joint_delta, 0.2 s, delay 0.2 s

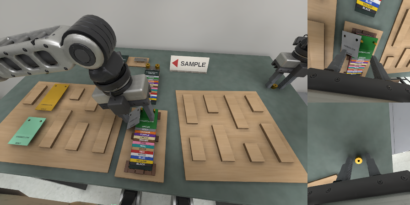R joints 97 51 -111 63 -79 78 -168, 533 -416 16, 0 0 -100, -5 -100 0, 34. L joints 76 41 -74 133 87 -88 91, 302 70 70, 1 -25 -97, 2 -97 25, 62. Torso joints 358. Base. Head 6 52. Camera 115 8 375, 62 7 -78, 11 -99 0

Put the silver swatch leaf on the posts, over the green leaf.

R500500500501499500501500 L393670559529516674355500 B500500500
